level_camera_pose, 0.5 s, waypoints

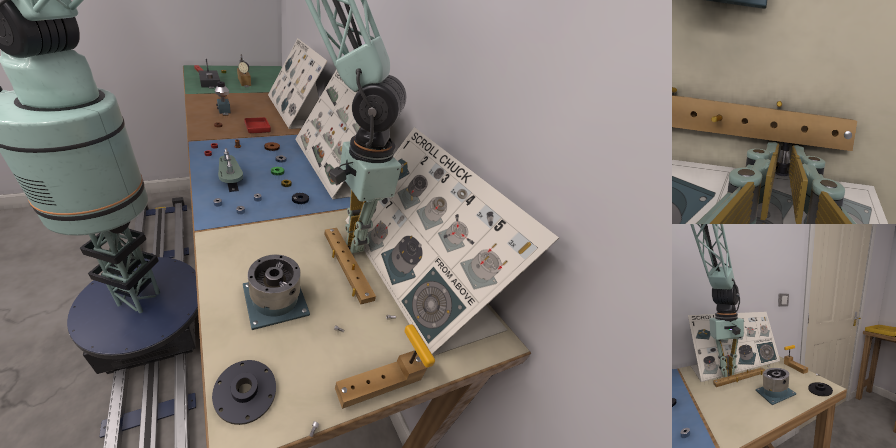R 98 529 603, 0 100 1, -35 0 94, 15. Base. Camera 1419, 6 62 78, 100 -9 0
R525632401500600501465500594015 B500500500

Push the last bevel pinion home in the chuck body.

R524628401500600501465500594000
